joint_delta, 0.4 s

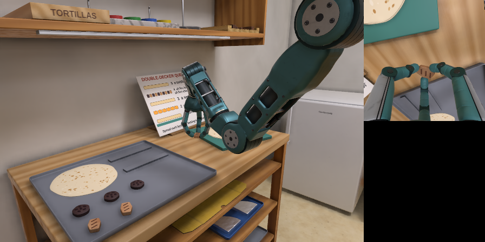R joints 16 29 105 -30 -104 -146, 501 -175 76, -1 1 -100, -42 91 1, 27, tips 0 -22 151, 19 11 151, -19 11 151. Torso joints 657. Base. Camera 13 546 384, 59 -76 -28, -79 -61 -3

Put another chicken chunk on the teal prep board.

R601588326519590531485t500506498i492495496m508495496 B500500500
